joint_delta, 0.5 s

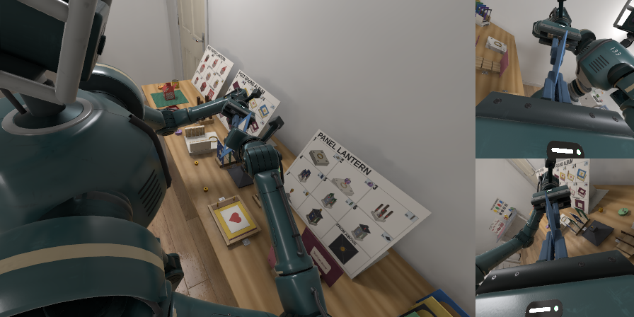R joints 60 21 -65 119 60 -45 -140, 379 143 345, 17 92 -36, 81 -33 -47, 4. L joints 30 40 -14 88 -43 103 -42, 392 199 328, -39 -92 -2, -81 34 48, 4. Torso joints 473. Base. Camera 164 -336 714, 31 69 -66, 93 -35 7

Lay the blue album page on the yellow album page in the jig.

R500500500501498499502496 L500500500500500500500518 B500500500
